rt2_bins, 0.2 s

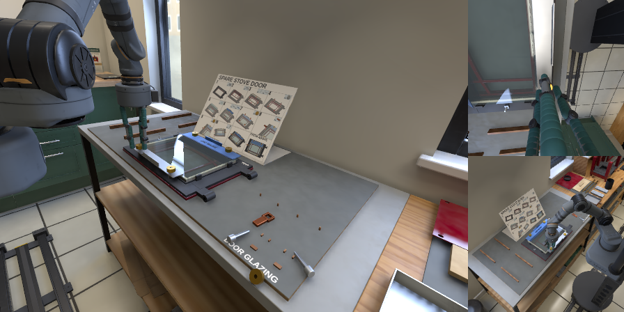R 433 198 67, 0 0 -100, -75 -66 0, 32. Base. Camera 123 -526 385, 67 61 -43, 69 -72 7

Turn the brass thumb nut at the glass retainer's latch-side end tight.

0 128 128 128 127 127 213 190 128 128 128
